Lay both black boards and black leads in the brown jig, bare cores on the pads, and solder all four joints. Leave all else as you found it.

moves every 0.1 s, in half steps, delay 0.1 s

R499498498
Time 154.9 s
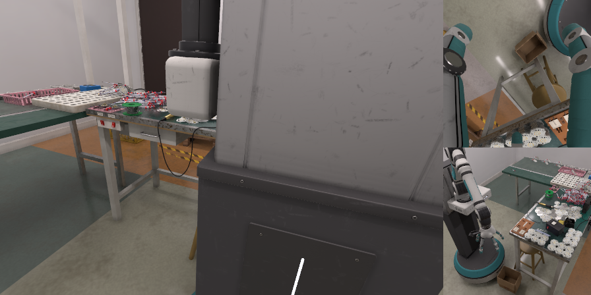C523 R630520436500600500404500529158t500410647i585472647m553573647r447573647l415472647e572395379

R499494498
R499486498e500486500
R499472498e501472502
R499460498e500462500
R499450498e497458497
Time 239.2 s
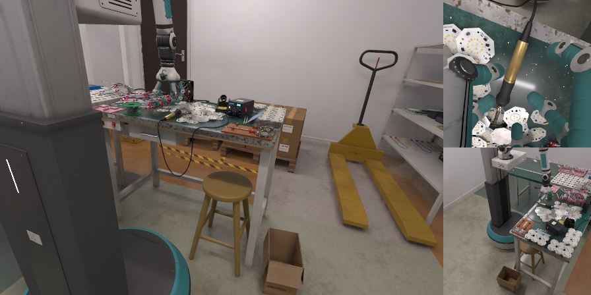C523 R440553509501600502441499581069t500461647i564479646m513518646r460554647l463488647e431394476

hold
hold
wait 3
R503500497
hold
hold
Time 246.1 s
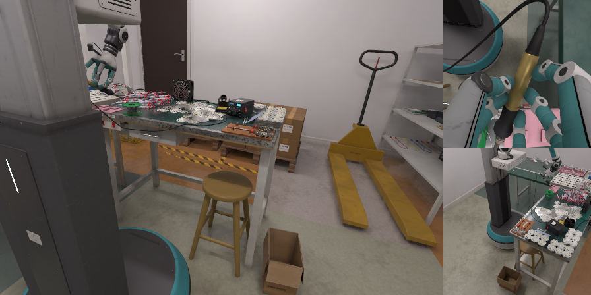C523 R361538500471585456461531586035t500481647i536492648m510512652r478536650l481494648e392396478

Rt500501498l502500497
hold
Rt500507496r498492499l505505496
Rt500512494i492496498m497493497l508510495
Rt500516493l508513496
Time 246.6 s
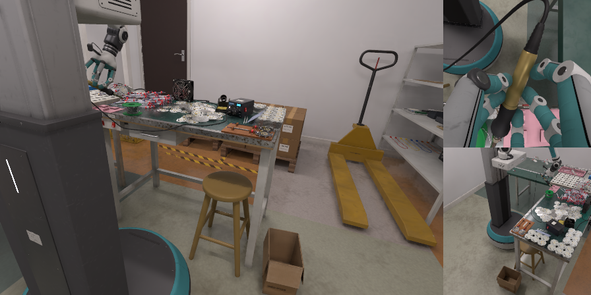C523 R361538501471585456461531586034t500477648i536489648m510509651r477532649l480490647e391396478

hold
hold
Rt500502500l503502499
Rt500503500l504503499
R505496496t500505499l506504498
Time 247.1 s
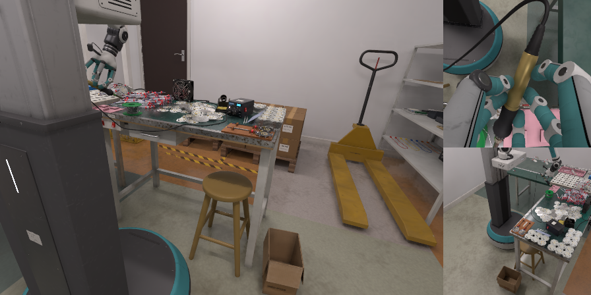C523 R361538501471585456461531586035t500480647i536491647m510511652r478535650l481493647e391396478

R511494494t500510497l508508496
R514490493t500514494m497492497r498493499l511512493
R519488493t500517492l510514493
R523486492
R525484493
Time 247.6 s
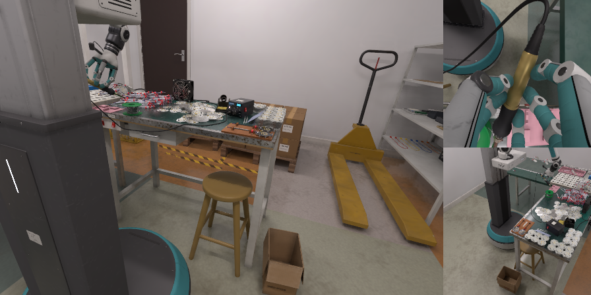C523 R364536500471585456461531586035t500480648i536491648m510510652r478535650l481493648e393394478

R515490494
R505496496
hold
hold
hold
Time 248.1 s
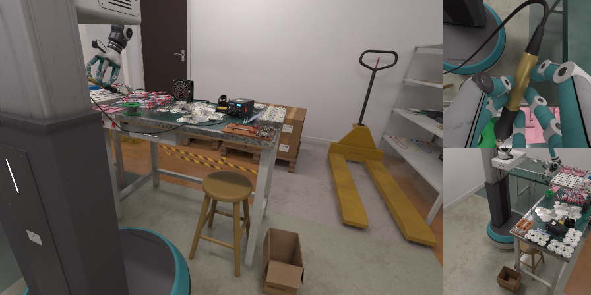C523 R367535499471585456460531586035t500482647i535491647m511512653r478536650l481494647e395392477

hold
R512472493
R527452488
R559462476
R587484464498498501500
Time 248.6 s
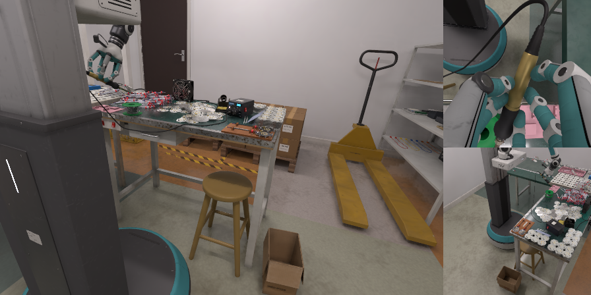C523 R371528497471585456461531587035t500482647i535491647m511512653r478536650l481495647e397388474

R601494461
R602498460498498501500
R602498460
R602498460500496500500
R602498460
